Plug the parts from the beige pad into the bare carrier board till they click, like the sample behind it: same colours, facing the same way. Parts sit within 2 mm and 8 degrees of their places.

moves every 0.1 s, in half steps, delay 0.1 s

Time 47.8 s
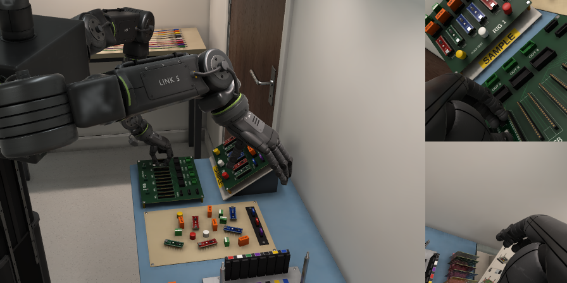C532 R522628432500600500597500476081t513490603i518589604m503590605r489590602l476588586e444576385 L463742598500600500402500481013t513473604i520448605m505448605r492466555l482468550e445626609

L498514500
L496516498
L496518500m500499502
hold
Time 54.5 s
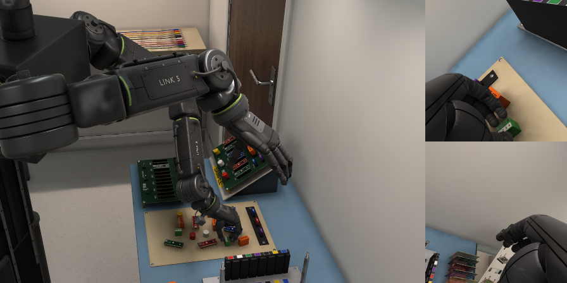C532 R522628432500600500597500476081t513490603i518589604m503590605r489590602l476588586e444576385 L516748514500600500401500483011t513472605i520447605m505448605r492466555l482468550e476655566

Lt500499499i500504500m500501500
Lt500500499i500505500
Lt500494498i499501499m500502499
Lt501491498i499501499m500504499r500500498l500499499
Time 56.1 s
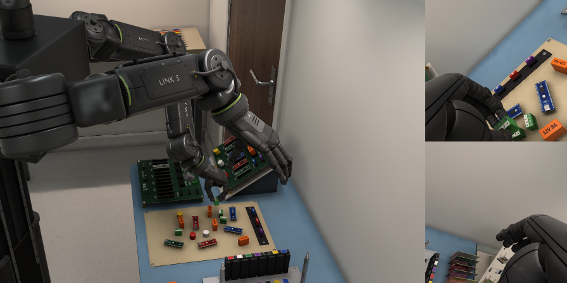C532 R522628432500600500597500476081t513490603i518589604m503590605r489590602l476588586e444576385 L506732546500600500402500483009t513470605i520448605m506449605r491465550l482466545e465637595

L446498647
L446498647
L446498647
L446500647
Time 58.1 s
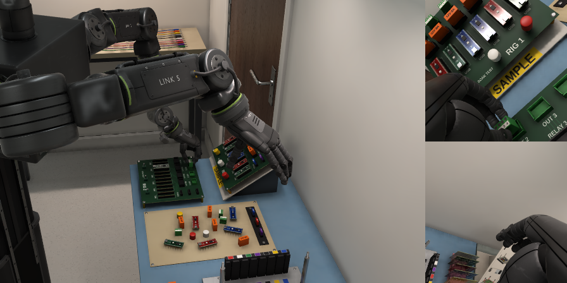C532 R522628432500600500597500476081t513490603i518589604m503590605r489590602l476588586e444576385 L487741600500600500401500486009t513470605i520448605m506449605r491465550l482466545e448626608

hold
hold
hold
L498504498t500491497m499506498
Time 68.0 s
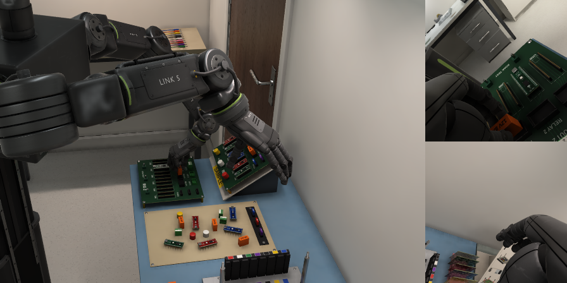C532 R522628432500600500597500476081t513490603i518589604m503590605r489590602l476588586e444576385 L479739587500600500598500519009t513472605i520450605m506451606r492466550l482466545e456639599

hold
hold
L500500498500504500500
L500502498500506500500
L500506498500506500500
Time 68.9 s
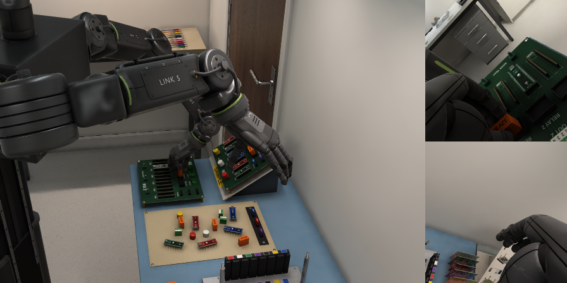C532 R522628432500600500597500476081t513490603i518589604m503590605r489590602l476588586e444576385 L479740587500600500599500516009t513472605i520450606m506451606r492466550l482466545e457640598

hold
L498502498t500486496i499507498m499506498
L498504498t501478491i499511496m499510495r500499499
L498508498t502473488i498513495m499513494l500499499
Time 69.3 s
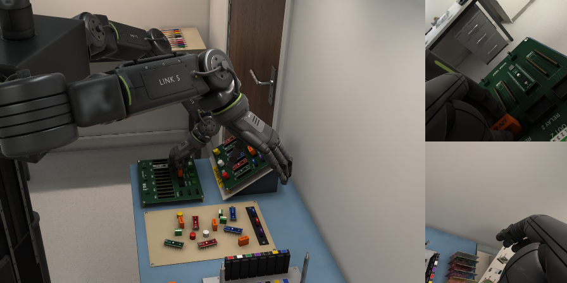C532 R522628432500600500597500476081t513490603i518589604m503590605r489590602l476588586e444576385 L479741587500600500599500516008t513471605i520450606m505451606r492465550l482466545e457640598

L498510498r500499498
L498514498l500499499
L498518496r499499498l500499499
L498522496
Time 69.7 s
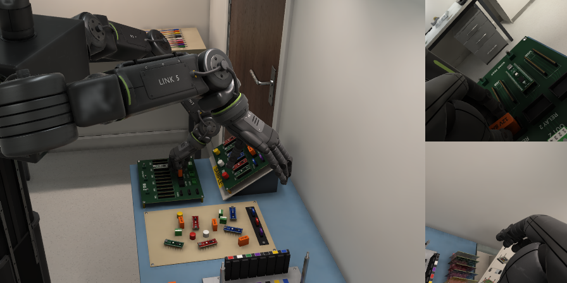C532 R522628432500600500597500476081t513490603i518589604m503590605r489590602l476588586e444576385 L479741588500600500599500516007t513470605i520450605m506451605r492464548l482465544e457641598

L498524496
L498524496
hold
hold
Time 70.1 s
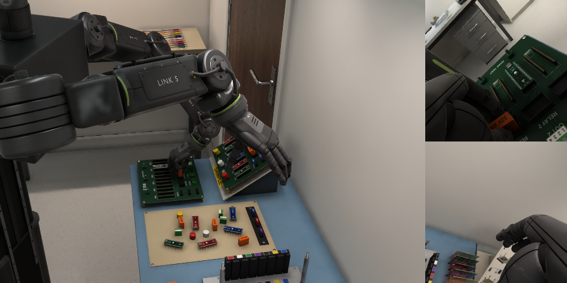C532 R522628432500600500597500476081t513490603i518589604m503590605r489590602l476588586e445576385 L479742587500600500599500516006t514470605i520451605m506452605r491464547l482465543e458642597

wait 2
L498518498t503467483i497516493m498516492
L498520498t504466481i497517492m498517491
L498522498
L498522498
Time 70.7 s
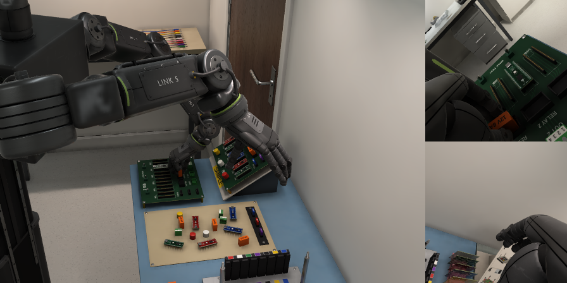C532 R522628431500600500597500476081t513490603i518589604m503590605r489590602l476588586e445576385 L479743587500600500599500516006t514470605i516451605m507452604r491464547l482465543e458642597

L500524496
L500524496
hold
hold
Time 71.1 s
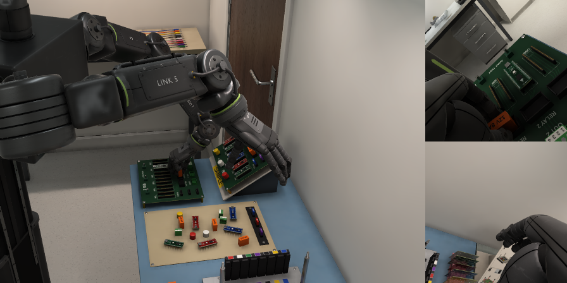C532 R521628431500600500597500476081t513490603i518589604m503590605r489590602l476588586e445576385 L479743587500600500599500516006t514471604i515452604m506453604r491464547l482465543e458643597

hold
L500522496t507455468i500523488m498522487
L500524496t508452462i500525486m497524485
L500526496t508452461
L500528498
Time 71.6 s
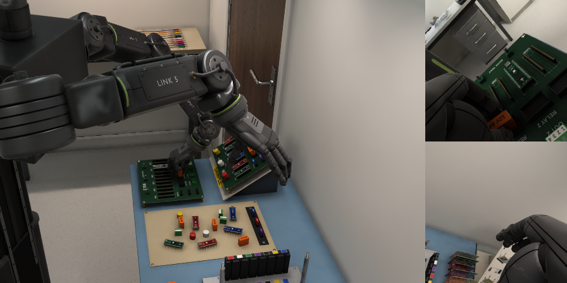C532 R522628431500600500597500476081t513490603i518589604m503590605r489590602l476588586e445576385 L479743587500600500599500516005t515470604i518452604m506453604r491464547l482465543e458643596

L500530500
L500532500
hold
hold
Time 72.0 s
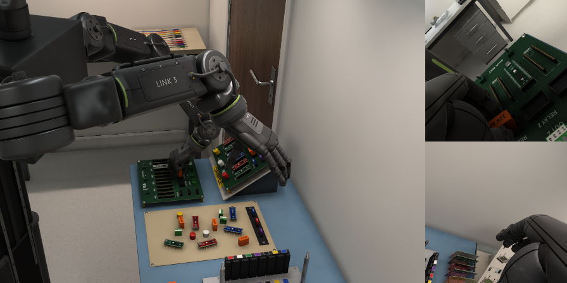C532 R521628431500600500597500476081t513490603i518589604m503590605r489590602l476588586e445576385 L479743587500600500599500516005t515471604i518452604m506453604r491464547l482465543e458643596

hold
L500524498
L502504504500500500500
hold
hold
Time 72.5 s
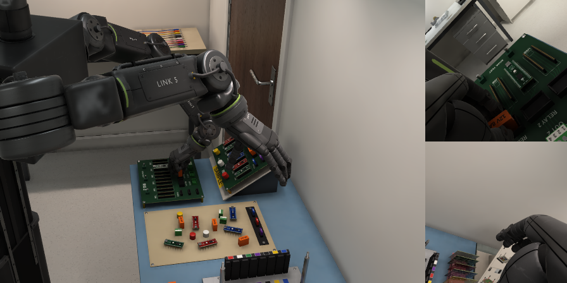C532 R522628431500600500597500476081t513490603i518589604m503590605r489590602l476588586e445576385 L479743587499600500599501516005t515470604i519451605m506452604r491464547l482465543e458643597

L500506504i496526485m497525483
hold
Lt506457469i497523488m498523486r500500499l500500499
Lt504462476i497519490m498519489r500499499
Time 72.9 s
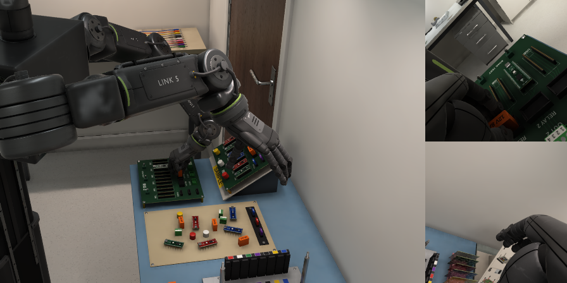C532 R522628432500600500597500476081t513490603i518589604m503590605r489590602l476588586e444576385 L479743587499600500599501516006t515470604i519451605m505452604r491464547l481464543e458643597

Lt503468483i498516493m498516492r500499498
Lt501475490i499512496m499512495l500500499
Lt500483494i498508498m499509497
Lt500484495i497507498m498507498
Lt501486496i498506498m499506498r500500501l501500501
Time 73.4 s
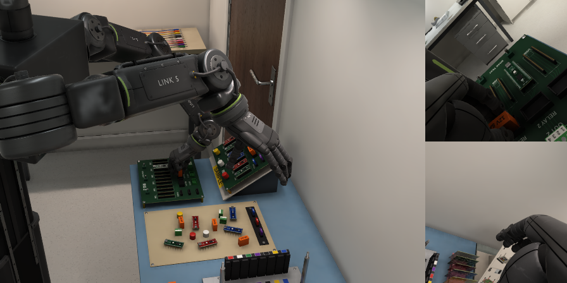C532 R522628432500600500597500476081t513490603i518589604m503590605r489590602l476588586e444576385 L479743588499600500599501516007t514471605i520451605m506452605r491463546l481464542e458643597

Lt501487496i499505498
Lt501489497i499504499m500505499
L502504500m500504499
L502500502t502490497r500501501l500501501
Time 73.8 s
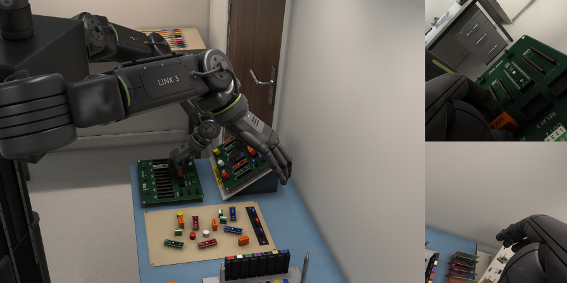C532 R522628432500600500597500476081t513490603i518589604m503590605r489590602l476588586e444576385 L479743588499600500599501516008t514472605i519451605m505452605r491463547l482464543e458643597

L500496502
L500494502r500501501
L500492500504500500500
L500490500508500500500t502491497r500500501l501500501
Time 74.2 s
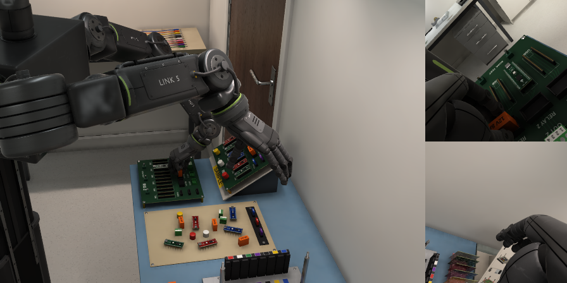C532 R522628432500600500597500476081t513490603i518589604m503590605r489590602l476588586e444576385 L479743588499600500599501516008t514471605i520450606m506451606r491464548l481465543e458642597

L500492498514500499500
L500494498516500499500
L498496498514500499500
L498498498
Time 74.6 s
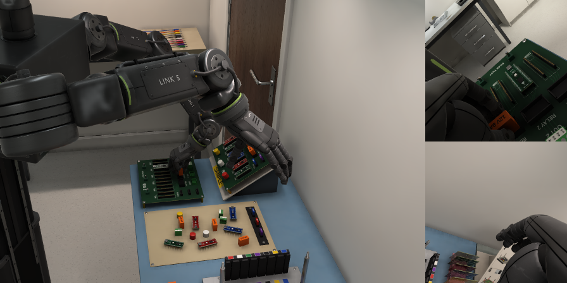C532 R522628432500600500597500476081t513490603i518589604m503590605r489590602l476588586e444576385 L479742588499600507599500516008t515472605i520450606m506452605r491464549l482465544e458641597

hold
hold
R496500498
hold
hold
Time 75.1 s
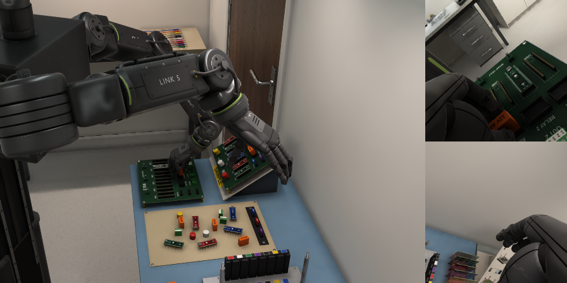C532 R522628432500600500597500476081t513490603i518589604m503590605r489590602l476588586e444576385 L479742588499600510599499516008t516472605i520450606m506452605r491464549l482465544e458641597

L496474496500500502500
L495450488e503462516
L486438459e505452520
L476442425
L466460388502500502500
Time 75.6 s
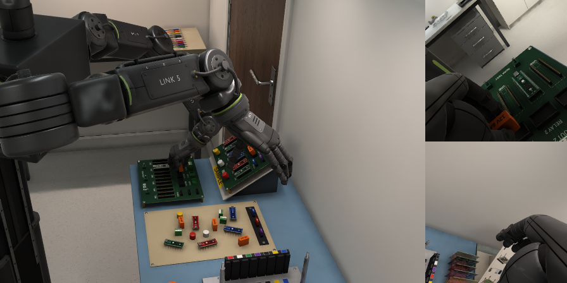C532 R522628432500600500597500476081t513490603i518589604m503590605r489590602l476588586e444576385 L479736586499600510599500515008t516472605i520450606m506452605r491464549l482465544e458637599

L461478366
L458492353502500502500e532522470
L458500351502500500500e546526456
L458514353502500500500e553538443
